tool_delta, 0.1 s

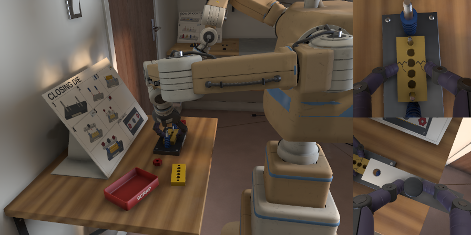R -7 385 1045, -49 87 -8, -15 0 99, 20, tips 0 -18 145, 0 19 146. L -39 490 894, 9 88 46, 98 0 -20, 33, tips 0 24 145, 0 -25 146. Base. Camera 1301, -2 43 90, 100 4 0

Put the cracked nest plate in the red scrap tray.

R500500499500500500485t500527486i500461477 L504500493500500500485t500487496i500522493 B500500500
